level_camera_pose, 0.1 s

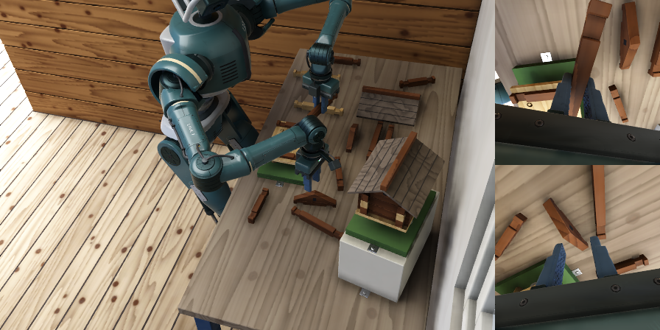R 84 1241 1135, -1 100 0, -58 0 -82, 36. L 135 1221 1444, 0 100 0, 77 0 -64, 17. Base. Camera 1359, -6 71 70, 100 8 0
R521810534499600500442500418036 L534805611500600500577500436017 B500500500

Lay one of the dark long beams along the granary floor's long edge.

R522814524500600500439500421036 L526805599500600500586500449000
